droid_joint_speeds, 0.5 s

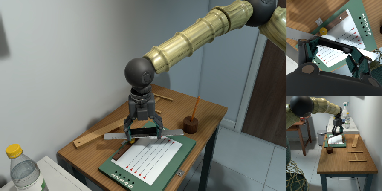R joints 125 1 67 87 -52 -74 -60, 670 235 880, -1 -1 -100, -74 -68 1, 89. Torso joints 398. Base. Camera 308 639 1375, 56 -63 -53, -77 -64 -4

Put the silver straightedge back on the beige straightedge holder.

[0.08, -0.15, -0.29, -0.33, 0.28, 0.05, 1.23, 0.29, 0.000, 0.000, 0.000, 0.000]
